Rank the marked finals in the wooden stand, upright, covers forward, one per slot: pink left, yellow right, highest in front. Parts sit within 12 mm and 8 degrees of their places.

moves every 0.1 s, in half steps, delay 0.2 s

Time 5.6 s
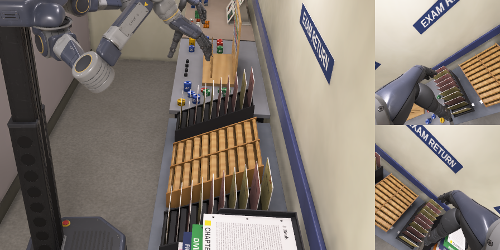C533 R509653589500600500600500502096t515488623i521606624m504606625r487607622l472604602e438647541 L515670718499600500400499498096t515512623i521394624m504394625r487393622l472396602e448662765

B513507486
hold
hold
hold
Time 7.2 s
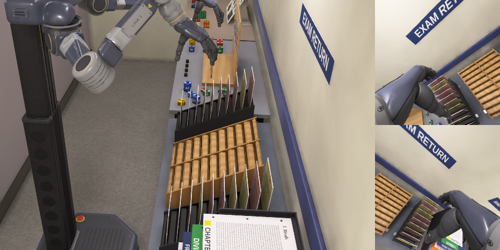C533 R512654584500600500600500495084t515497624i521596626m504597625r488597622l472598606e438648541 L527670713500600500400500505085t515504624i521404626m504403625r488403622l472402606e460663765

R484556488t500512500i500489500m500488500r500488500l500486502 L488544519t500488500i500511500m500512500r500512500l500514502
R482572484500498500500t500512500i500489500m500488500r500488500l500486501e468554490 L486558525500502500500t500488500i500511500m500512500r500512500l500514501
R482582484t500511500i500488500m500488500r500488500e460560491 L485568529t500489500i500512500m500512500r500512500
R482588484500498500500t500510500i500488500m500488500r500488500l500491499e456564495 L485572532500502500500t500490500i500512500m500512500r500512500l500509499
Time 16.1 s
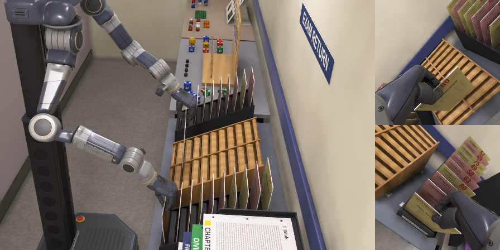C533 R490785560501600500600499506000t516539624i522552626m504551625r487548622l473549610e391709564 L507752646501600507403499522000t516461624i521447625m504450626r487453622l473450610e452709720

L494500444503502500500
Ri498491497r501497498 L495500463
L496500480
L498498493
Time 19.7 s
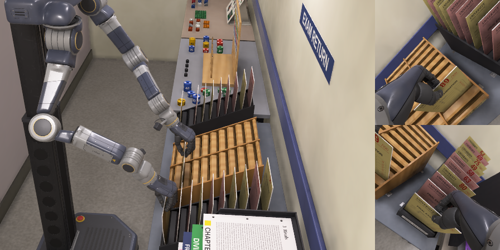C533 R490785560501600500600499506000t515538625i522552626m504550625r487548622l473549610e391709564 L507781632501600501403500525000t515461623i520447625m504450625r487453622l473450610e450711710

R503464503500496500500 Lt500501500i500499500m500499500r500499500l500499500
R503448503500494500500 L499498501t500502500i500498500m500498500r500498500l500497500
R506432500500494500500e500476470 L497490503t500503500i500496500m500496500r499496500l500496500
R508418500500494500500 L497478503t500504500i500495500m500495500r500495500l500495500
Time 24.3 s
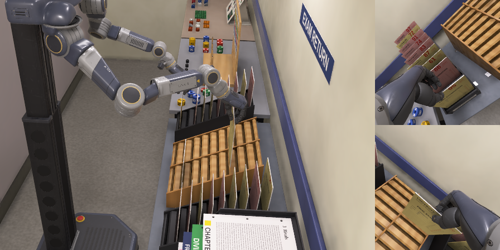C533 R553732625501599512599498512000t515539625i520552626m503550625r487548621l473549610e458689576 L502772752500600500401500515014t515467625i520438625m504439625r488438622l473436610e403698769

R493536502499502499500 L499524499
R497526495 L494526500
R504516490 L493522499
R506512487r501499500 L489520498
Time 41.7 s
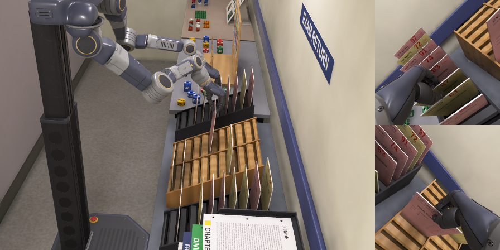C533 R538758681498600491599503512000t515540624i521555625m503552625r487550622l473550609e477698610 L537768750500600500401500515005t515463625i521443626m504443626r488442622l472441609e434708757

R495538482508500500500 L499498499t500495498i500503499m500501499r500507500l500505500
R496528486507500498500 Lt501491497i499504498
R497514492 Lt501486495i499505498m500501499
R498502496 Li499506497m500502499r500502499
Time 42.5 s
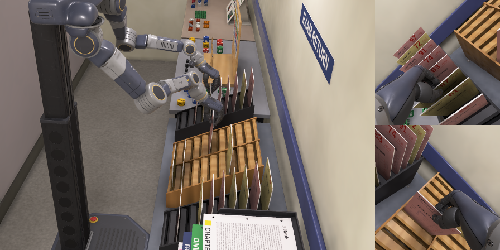C533 R537768677499600499599501512000t515540624i521555625m504552625r488550621l473550609e473702605 L538768750500600500401500515000t515459624i521445625m504446625r487449622l472448610e435708757

Rt500499500i500501500m500501500r500501500l500501500 L500480497500504500500
Rt500498500i500502500m500502500r500502500l500503500 L501466499500506500500
Rt500497499i500504499m500504499r500504500l500504500 L503450497500506500500e510480522
R499490499t500496500i500505500m500505500r500505500l500505500 L505432497500506500500e513474528
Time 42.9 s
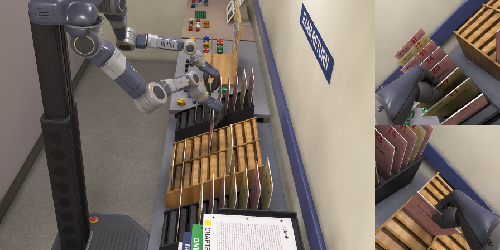C533 R537768677499600499599501512000t515539624i521556626m504553625r488550622l473551609e473702605 L538765750500600500401500517000t515459624i520445625m504446625r487449622l472448610e435706758

R499480499t500495500m500506500r500508500l500510500 L507420498500506500500e516472527
R499462499m500505501r500508500 L507414495500504500500e519470527
R498446496r500506500l500507500 L507414493500504500500
R501434490 L504418487
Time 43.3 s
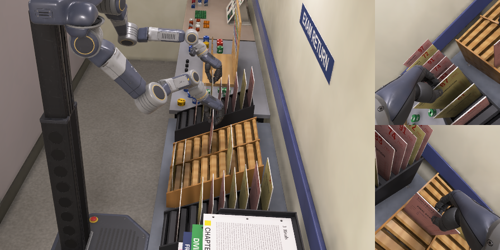C533 R537765677499600499599501512010t515534624i521560626m504559625r488557622l473559609e474702604 L540750750500600500402500521000t515459624i520445625m504446625r487449622l472448610e437701764

R503430481t500499500l500501500e516482479 L499422480
R507438466 L496424472
R510450450 L492426464t500490496r500502499
R516466431501502501500 L489426452e522472514
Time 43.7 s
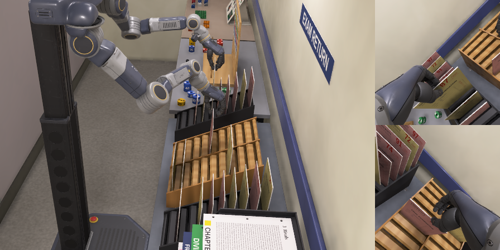C533 R538751675500600499599500512013t515533624i521561626m504561625r488562622l473564609e476699599 L541732747500600500403500523000t515459624i520445625m504446625r487449622l472448610e441695768

R518478417 L485424441e526470516
R519486410 L483430432e533476508
R520490408 L482442425e537480501
R520490408500502500500 L480458418e538486494
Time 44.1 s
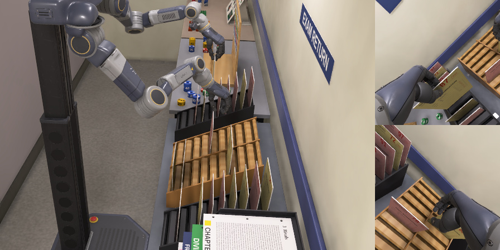C533 R542744659499600500599501511013t515533624i521561626m504561625r488562622l473564609e473700587 L538716736500600500403500523000t515459624i520445625m504447625r487450622l472448610e446690771

R520490408 L478474411e540492488
R520488408 L476492406e541500481
R520488408500502500500 L476508406e541508475
R519490407 L476524406e538516467
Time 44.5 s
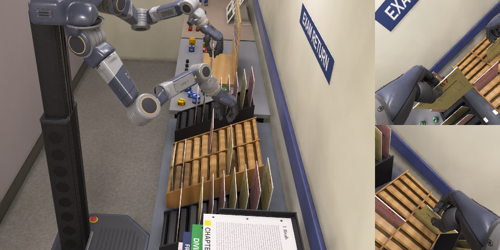C533 R547742639499600500599501511013t515533624i521561626m504561625r488562622l473564609e467699576 L534708717500600500403500523000t515459624i520445625m504447625r487450622l472448610e454688769

R520488408 L476532406e536520463
R522488407499502499500 L476540406e535522458
R520490408 L478544408e533522454
R519490410501502499500 L477546409e534522450
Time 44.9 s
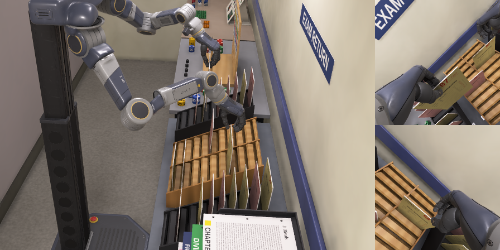C533 R552740618499600500600501510013t515533624i521561626m504561625r488562622l473564609e463697568 L530714697500600500403500523000t515459624i520445625m504447625r487450622l472448610e462692761

R520488408 L477548409501500499500e535522446
R520488408500502500500 L478548408503500500500e536520439
R521488411 L478546405503500500500e537516431
R521488411500502500500 L478546405504500498500e538512427
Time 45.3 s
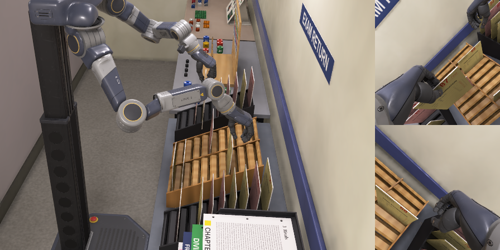C533 R558738598500600500600500508013t515533624i521561626m504561625r488562622l473564609e460694561 L525725676500600501403500523000t515459624i520445625m504447625r487450622l472448610e470697749

R521488411 L478546405506500500500t499490497r501502499e537510423
R519490410500502500500 L478546405e532508416
R521490411 L476546406504500498500e528504415
R518494420499502499500 L478544411504500498500e522500415
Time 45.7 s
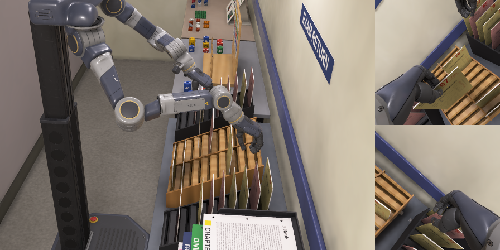C533 R563736577499600500600501507013t515533624i521561626m504561625r488562622l473564609e461689557 L521735654500600505403499522000t515459624i520445625m504447625r487450622l472448610e478699731

R516502431 L480538420504500498500e517498421
R511508448 L482530436e511496434
R507512466 L487522451501500499500
R503512481 L493514469
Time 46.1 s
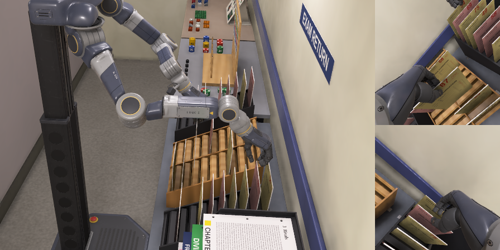C533 R567736559500600500600500506013t515533624i521561626m504561625r488562622l473564609e464685557 L517745635500600509403498522000t515459624i520445625m504447625r488450622l472448610e482699714

R498510496 L493508483500502500500
R496506502 L494504495
hold
R497498503 L497498503
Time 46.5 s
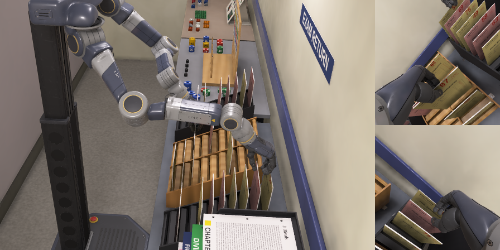C533 R568739555500600500600500506013t515533624i521561626m504561625r488562622l473564609e465685557 L516748628500600509403498523000t515459624i520445625m504447625r488450622l472448610e482699709

hold
hold
hold
R497496506 L499498504
R496496507 L499500507
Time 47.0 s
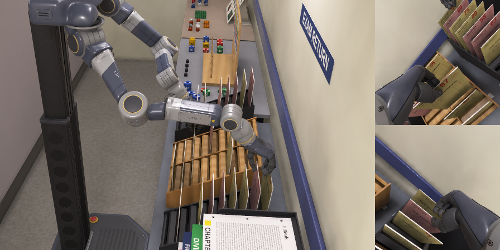C533 R568739555500600500600500506013t515533624i521561626m504561625r488562622l473564609e465685557 L516748628500600509403498523000t515459624i520445625m504447625r488450622l472448610e482699709

R496496507
hold
hold
hold
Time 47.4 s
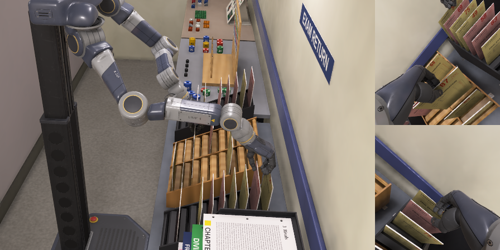C533 R568739556500600500600500506013t515533624i521561626m504561625r488562622l473564609e464685557 L516749629500600509403498523000t515459624i520445625m504447625r488450622l472448610e482699709

R496502502501502499500 L493514502500498500500
R496506502 L489532503
R496514502 L487538502
R497522503 L489536501501498499500
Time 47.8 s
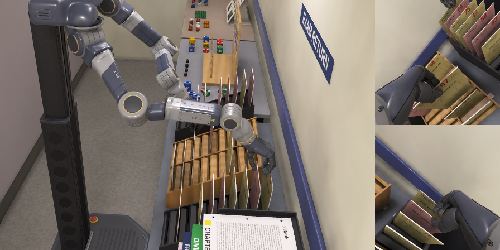C533 R568739556500600501600500505013t515533624i521561626m504561625r488562622l473564609e464686558 L515751629500600509402498522000t515459624i520445625m504447625r488450622l472448610e480701709

R495526503 L496528496
R490524505 L502518491
R485522502 L507512490
R485520502 L507510490
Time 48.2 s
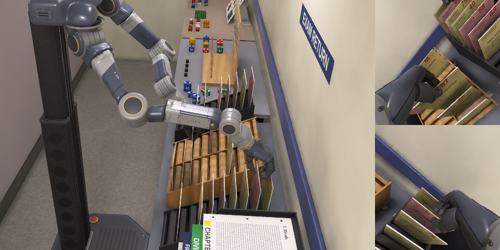C533 R568745556500600501600500505013t515533624i521561626m504561625r488562622l473564609e464688559 L514758628501599510402498521000t515459624i520445625m504447625r488450622l472448610e479702707

R486518504 L503514497497500500500t500490497i500507498m500502499e504496496
R490516505t500503500i500495500m500496500r500496500l500496500 L499522504
R495512503t500504500i500494500m500495500r500495500l500495500 L498532514496500499500
R497506503i500494499m500495500r500495500l500495500 L497542521493500499500
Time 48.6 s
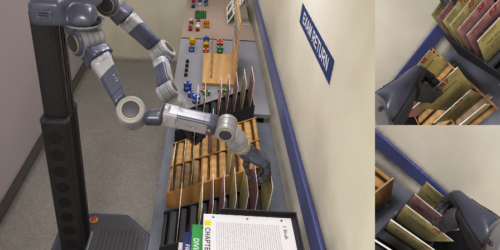C533 R565749556500600501600500505013t515533624i521561626m504561625r488562622l473564609e462691559 L515762626500600509402498521000t515459624i521445626m504447625r488450621l472448610e479702706

Rt500503500i500493499m500495500r500495500l500495500 L498546523490500502500
Rt500503500i500495500m500495500r500495500l500495500 L500546521489502501500
Rt500503500m500495500r500495500l500495500 L501538520490500499500
Rt500502499i499499499m500500499r500495500l500495500 L499526516493500499500
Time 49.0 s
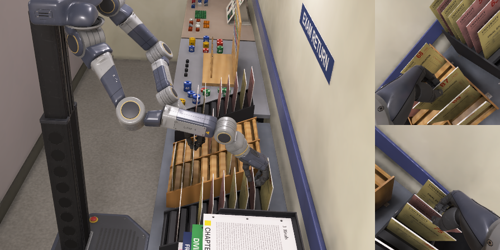C533 R565751556500600501600500505002t515536624i521553625m504554625r487555622l472557609e462691560 L515772630500600504402499522000t515459625i521445626m504447625r488450621l472448610e474706712

Rt501507498i499497498m500501499r500496500 L499512507
Rt501511496i499495497m500500498
hold
Ri500493498m500498500r501497499l500498500
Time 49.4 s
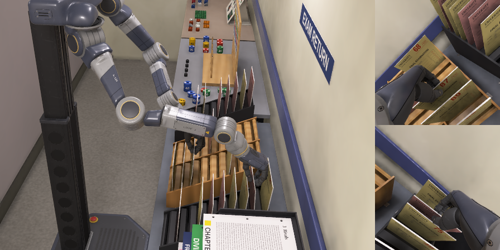C533 R565751556500600501600500505000t515538624i521553625m504553624r487550622l472551609e462691560 L516776632501600499402501522000t515459625i521445626m504447624r488450621l472448610e472708714

Lt500493497i500506498r500501499
Lt500498499i500502499m500501499r500501500
Rr500498499 Lt500501500i500499500m500499500r500499500l500499500
Lt500502500i500497500m500497500r500498500l500497500
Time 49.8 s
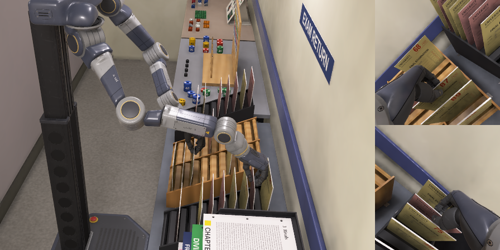C533 R565751556500600501600500505000t516539624i521552626m504552624r488549622l472549609e462691560 L516776632501600499402501522000t515459624i521445626m504447624r488450621l472448610e472708714

Lt500503500i500496500m500496500r500496500l500496500
Lt500504500i500496500m500495500r500495500l500495500
Lt500507500i500496500m500495501r500491500l500491500
Lt500505500
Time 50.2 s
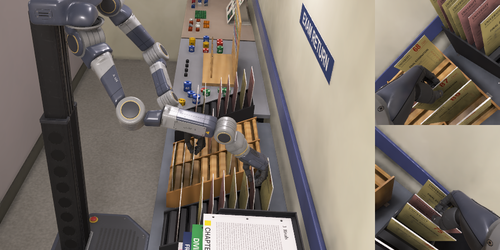C533 R565751556500600501600500505000t516538624i521552626m504551624r487549622l472549609e462691560 L516777632500600500402501522005t515462625i521442626m504443624r488447621l472445609e472708714

Lr500495500l500494500
hold
R497496503
R497490503
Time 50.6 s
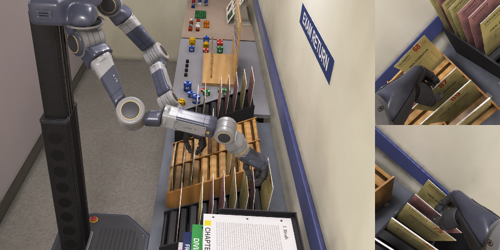C533 R565751556500600501600500505000t516538624i521552626m504551624r487549622l472549609e462691560 L516777632500600500402501522014t515467625i521438626m504439625r488439621l472437609e472708714

R499480501500498500500
R501466501500494500500 L497490503l501500500e510494501
R503450503500494500500e509476487 L497478503
R506430503500494500500 L500458503
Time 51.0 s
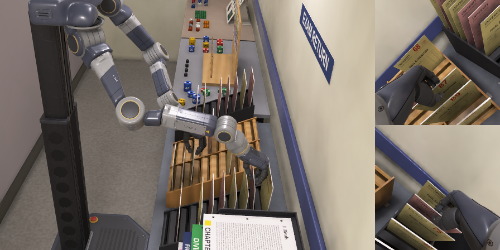C533 R565748556500600501600500506000t516538624i521552626m504551624r487549622l472549609e462690559 L516776632500600500402500522014t515468625i521438626m504439625r488438621l472436609e473708714

R506418503500494500500 L502440504
R507416504500494500500 L506428514
R506422508 L513426528e517482526
R507434522 L527434545
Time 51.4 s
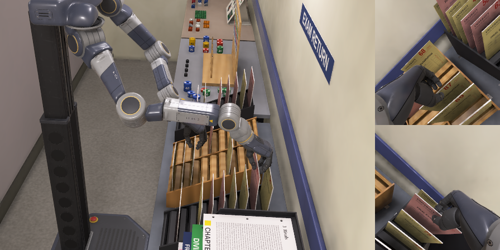C533 R567733556500600501599500511000t516538624i521552626m504551624r487549622l472549609e464683555 L516766632501600500402501522014t515468625i521438626m504439625r488438621l473436609e474706717

R506450535 L535448560
R504470552 L544462577500498503500
R504486568e512496508 L549472589e495486563
R502496585e515500513 L552476592500498500500e494482564
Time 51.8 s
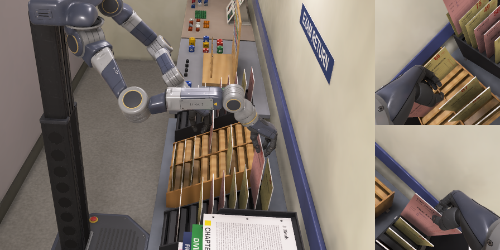C533 R569720561500600501599500512000t516538624i521552626m504551624r487548622l472549609e466679555 L523753643500600499402501522014t515468625i521438626m504439625r488438621l473436609e475703728

R502500596e520504520 L553478593e489482560
R503504602t500509497i499493497m500498499e524506527 L553480593e489480554
R503504605e527504532 L555480595500498500500e492478551
R503504605e530502535 L553478593e493476547
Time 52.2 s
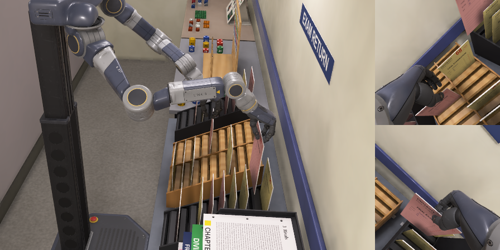C533 R570720580500600501599500512000t516538624i521552626m504551624r487548622l472549609e470680559 L535748663500600500402500520014t515468625i521438626m504439625r488438621l473436609e473699742

R503504602e532500539 L553478593500498500500e494476543
R503502602e534498543 L553478593e496474537
R501504603e535496548 L555478592501498499500e498472533
R503504602e535494550 L553478591e502470528
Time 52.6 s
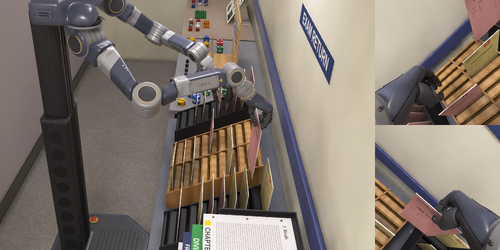C533 R572721603500600501599500512000t515538624i521552625m504551624r487548622l472549609e476681567 L548743684499600500402500519014t515468625i521438626m504439625r488438621l473436609e471694752

R503502602 L552478592500498500500e504470525
R503502602 L552478592500496500500e507472519
R503504602 L553478591e509472514
R503504602 L553478591e513470509
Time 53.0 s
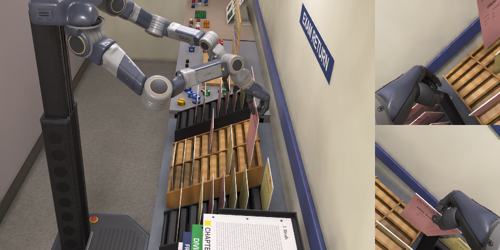C533 R573722627500600501599500512000t515538624i521552625m504551624r487548622l472549609e484679578 L560739705500600500402500518014t515468625i521438626m504439625r488438621l473436609e471687758

R504502603499500499500 L553478591e517470505
R504502603 L552478589501498499500e524470497
R501504603496500499500 L550478588e528472490
R496504601496500499500 L547484582500498500500e532474483
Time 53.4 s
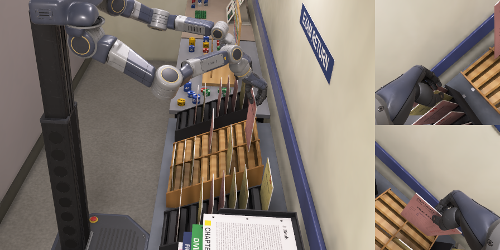C533 R574724650500600500599500512000t515538624i521552625m504551624r487548622l472549609e490676595 L573734726500600500401500517014t515468625i521438626m504439625r488438621l473436609e474681759

R491506594496500499500 L542492573e534478474
R477508576494500500500 L533500556e532484470
R461510559494500500500 L522506538501498499500e528488472
R450514538496500499500 L510510519e520494478
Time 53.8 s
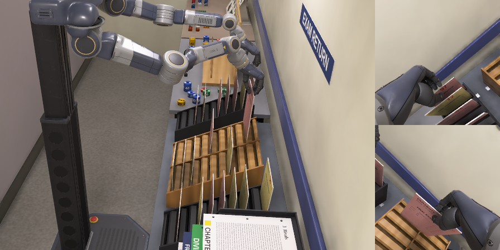C533 R573725672500600496599501512000t515538624i521552625m504551624r487548622l472549609e492672614 L583732744499600499401500515014t515468625i521438626m504439625r488438621l473436609e481676755

R443516522 L500510506
R441514506497500500500t499508497r500499500
R448512499 L497500497
R463510496497500500500
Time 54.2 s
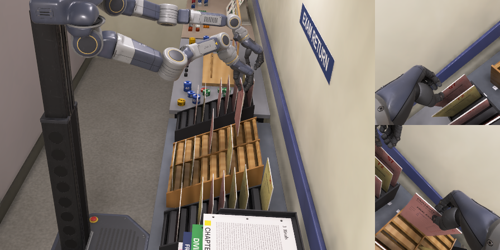C533 R563729680500600493599501512000t515538624i521552625m504551624r487548622l472549609e491676614 L586734749500600499401500515014t515468625i521438626m504439625r488438621l473436609e483675753

R477504496
hold
hold
R497498497
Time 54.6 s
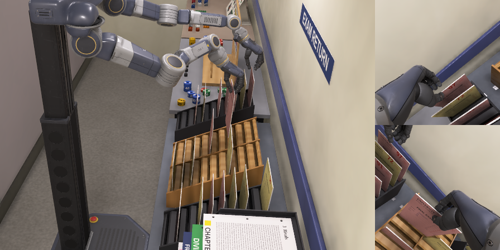C533 R556731680500600491599501512000t515538624i521552625m504551624r487549622l472549609e490678612 L586735749500600500401500515014t515468625i521438626m504439625r488438621l473436609e483675752

hold
hold
hold
R497500495 L493496496
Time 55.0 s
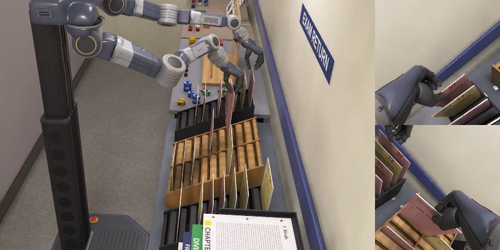C533 R556731680500600491599501512000t515538624i521552625m504551624r487549622l472549609e490678612 L586735749500600500401500515014t515468625i521438626m504439625r488438621l473436609e483675753

R497500492 L493496493
hold
hold
hold
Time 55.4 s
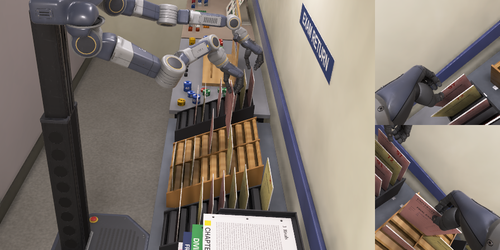C533 R556731679500600491599501512000t515538624i521552625m504551624r487549622l472549609e490678611 L586734748500600500401500515014t515468625i521438626m504439625r488438621l473436609e482676753

R499516499499502501500 L500500494500502500500
R501534499496506502500 L501506493
R503542500496506499500 L500516494
R501540501497504500500 L496524496
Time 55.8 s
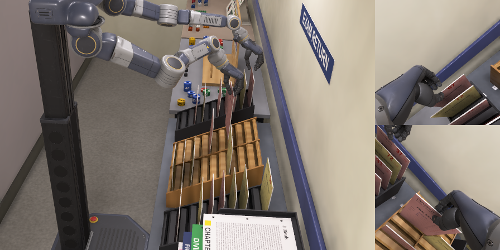C533 R556735679499599490599502510000t515538624i521552625m504551624r487549622l472549609e489679613 L586735748500600500401500516014t515468625i521438626m504439625r488438621l473436609e483676752

R502530504 L493524496
R505516507 L491520498
R506510508 L486520498
R505510510 L484520497
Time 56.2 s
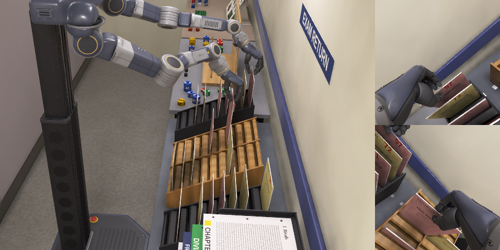C533 R558742680498599488600502508000t515538624i521552625m504551624r487549622l472549609e488681618 L586741747500600500401500516014t515468625i521438626m504439625r488438621l473436609e483678750

R499514504501500499500 L487518499
R494520495 L490516499t500495500i500505500m500504500r500504500l500505500
R486532485504500498500 L493512496t500494500i500506500m500505500r500505500
R480542480507500498500e494522473 L497504495t500494500i500506500m500505500r500505500l500506500
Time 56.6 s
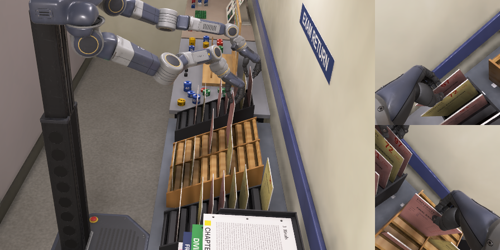C533 R558746682499599488600502508000t515538624i521552625m504551624r487549622l472549609e487681621 L584746748500600500401500516012t515467625i521439626m504440625r488439621l473437610e482681750

R483546477510500498500 Lt500495500i500507500m500505500r500505500l500506500
R487544478511500499500 Lt500495500i500506500m500505500r500505500l500506500
R492536482510500501500 Lt500498499i500503499m501500500r500507500l500506500
R496526486508500500500 Lt501493497i500504498m501500499
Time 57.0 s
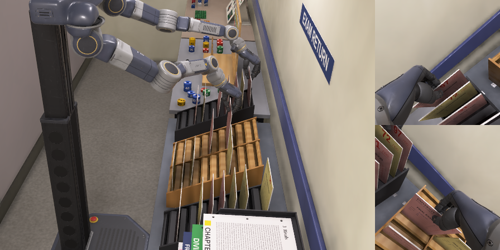C533 R555756678500600495600501508000t515538624i521552625m504551624r487549622l472549609e485687614 L584747747500600500401500516000t515461625i521446627m504447625r487446622l472445610e482681750

R497514492 Lt501488495i499505497m500501498
Rt500508498i500494498m500498498r500498499 Lt501487495i499504497r500501500
Lr500502499
Lt501489496i500505497
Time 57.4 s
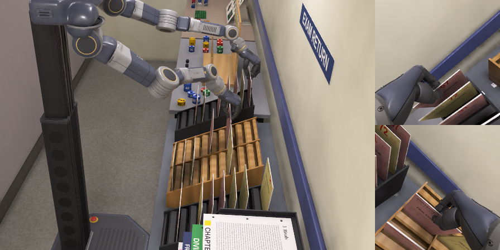C533 R555760676500600499600500508000t515538624i521552625m504551624r487549622l472549609e484690611 L584747747500600500401500516000t515461624i520447626m504447624r487450622l472449610e482681750

Rt500506498i499496498m500499499 Li500506497
Rt500502499i500499499m500499500r500499500 L497490497501502499500
Rt500499500i500501500m500501500r500501500l500501500 L498480496
Rt500498500i500502500m500502500r500503500l500503500 L500462497500504500500
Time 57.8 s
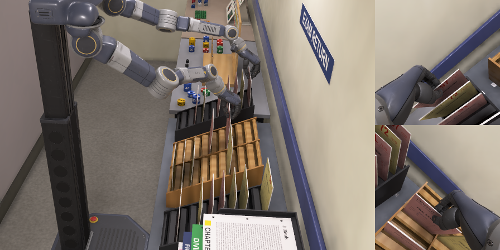C533 R555760677500600499600500508000t515538624i521552625m504551623r487548622l472549609e484690611 L584746748500600500401500516000t515460624i521446625m504447624r487450622l472449610e482681750

R497498497t500497500i500503500m500504500r500505500l500504500 L503446497500506500500
R497490497t500496500i500504500m500505500r500505500l500505500 L504430496500506500500
R498478496t500496500i500507500m500507501r501508500l500509500 L504416496500506500500e513458512
R498456496t500498500m500506501r501508499 L504414493500506500500
